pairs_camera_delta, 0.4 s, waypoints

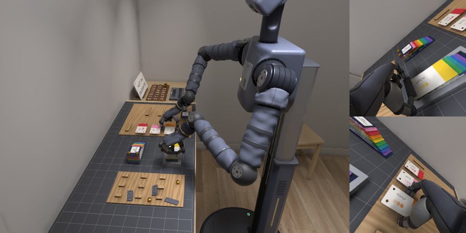R -28 66 1523, 0 88 47, -100 -4 6, 64, tips 15 7 124, 23 85 125, 6 86 126, -10 40 66, -21 39 59. L -13 174 1216, 0 88 47, 100 4 -7, 33, tips 16 -14 109, 16 -79 109, 6 -43 68, -10 -41 60, -22 -41 55. Base. Camera 802, 0 -88 -47

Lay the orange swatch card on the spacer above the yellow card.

R: position x=+0 y=+0 z=+0 grip=-11 thumb thumb_x=+0 thumb_y=+7 thumb_z=+0 index index_x=+0 index_y=-4 index_z=+0 middle middle_x=+0 middle_y=-5 middle_z=-1 ring ring_x=+0 ring_y=+0 ring_z=-1 little little_x=+0 little_y=+0 little_z=+0 | L: position x=+0 y=+5 z=+2 rotation rx=-0.4 ry=+0.4 rz=+0.1 grip=-15 thumb thumb_x=+0 thumb_y=-3 thumb_z=-1 index index_x=+0 index_y=+4 index_z=-2 middle middle_x=+0 middle_y=+0 middle_z=+0 ring ring_x=+0 ring_y=+0 ring_z=+0 little little_x=+0 little_y=+0 little_z=+0 | base forward=+0 left=+0 turn_left=+0.0
